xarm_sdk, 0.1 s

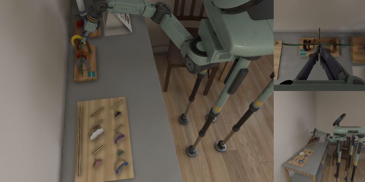R 804 -250 208, 50 1 -87, 2 -100 0, 2. Base. Camera 596 688 1065, -4 -55 -84, -99 11 -2
arm.set_servo_cartesian([804.0, -249.9, 207.6, -179.7, -29.7, 1.0])
arm.set_gripper_position(16)
base.move(0.0, 0.0, 0.0)

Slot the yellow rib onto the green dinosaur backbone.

arm.set_servo_cartesian([803.0, -249.7, 200.6, -179.7, -29.7, 1.0])
arm.set_gripper_position(0)
base.move(-0.1, 0.0, 0.0)
